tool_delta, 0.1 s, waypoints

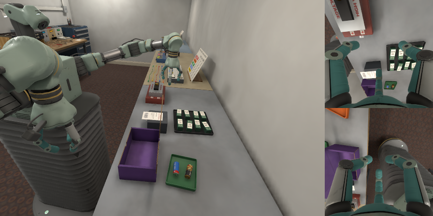R -252 338 315, 0 100 1, -91 0 41, 36, tips 0 -26 146, 22 13 147, -22 13 146. L 81 371 955, 0 100 0, 93 0 37, 100, tips 0 58 147, 50 -29 147, -50 -29 147. Base. Camera 576, 4 53 85, 100 -7 0

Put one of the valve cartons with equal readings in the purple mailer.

R500500501500500500501t500500500i500500500m500500500 L501500500500500501501t500500500i500500500m500500500 B526569400
